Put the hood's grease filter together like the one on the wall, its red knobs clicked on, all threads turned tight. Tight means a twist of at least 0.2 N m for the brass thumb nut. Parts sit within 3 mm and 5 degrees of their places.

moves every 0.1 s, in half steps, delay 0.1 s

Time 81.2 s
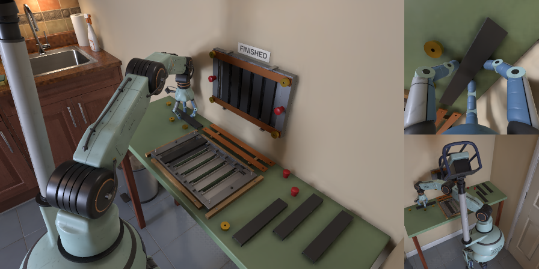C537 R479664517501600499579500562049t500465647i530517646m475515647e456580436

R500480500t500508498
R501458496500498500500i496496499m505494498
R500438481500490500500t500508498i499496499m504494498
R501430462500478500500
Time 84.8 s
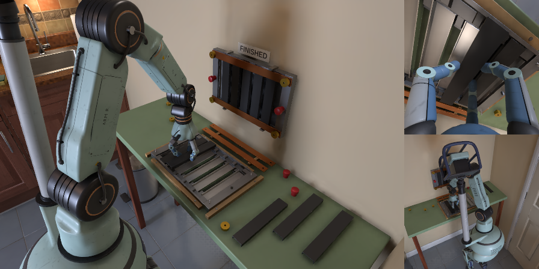C537 R484658435503600498437503578041t500467646i523515645m479515645e454530386

R502510501
R500512500501500498500
R498512499
R498510499501500498500
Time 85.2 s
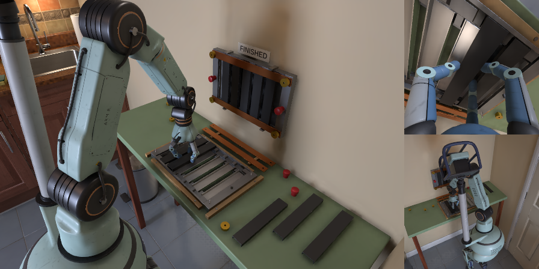C537 R484661435503600498437504578041t500467646i522515645m480515645e455531387

R500506500501500498500
hold
hold
R500500500t500505499i499498499m503496499
Rt500501500i500499500m501499500
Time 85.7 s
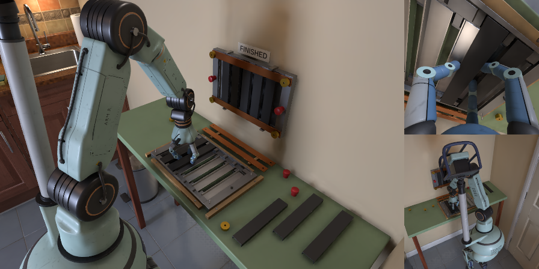C537 R484662435504600499437504578041t500467646i522515645m480515645e455532388

Rt500499500i501501500m499501500
Rt500497500i503502500m497502500
hold
Rm498501500
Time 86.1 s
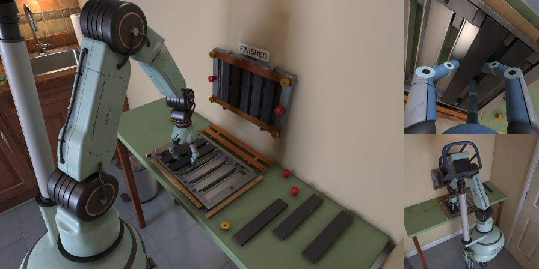C537 R484662435504600499437504578044t500464647i523515645m478516645e455532388

Rt500502500
Ri502501501
R500496500m498501500
R500478500i503502501
R504460493m499500500
